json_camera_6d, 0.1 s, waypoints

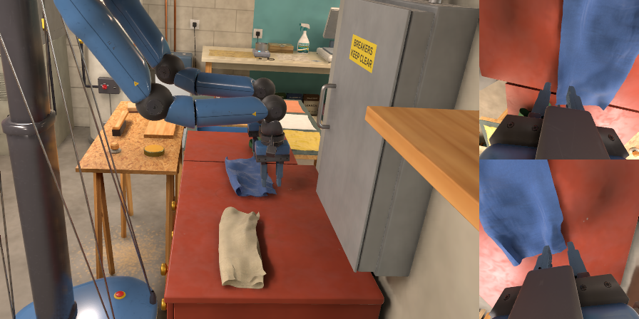R 94 65 1279, 1 92 40, 100 -4 7, 33. L 75 -17 1460, 0 91 40, -100 4 -8, 33. Base. Camera 1530, 6 -91 -40
{"right": {"position": [0.094, 0.065, 1.279], "rotation": [-0.079, -0.397, 0.914, 0.997, -0.038, 0.069], "gripper": 0.033}, "left": {"position": [0.075, -0.017, 1.460], "rotation": [0.086, 0.403, -0.911, -0.996, 0.036, -0.078], "gripper": 0.033}, "base": [0.000, 0.000, 0.000]}

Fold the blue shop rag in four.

{"right": {"position": [0.088, 0.049, 1.273], "rotation": [-0.079, -0.396, 0.915, 0.997, -0.050, 0.064], "gripper": 0.037}, "left": {"position": [0.071, -0.032, 1.454], "rotation": [0.086, 0.402, -0.911, -0.996, 0.047, -0.073], "gripper": 0.037}, "base": [0.000, 0.000, 0.000]}
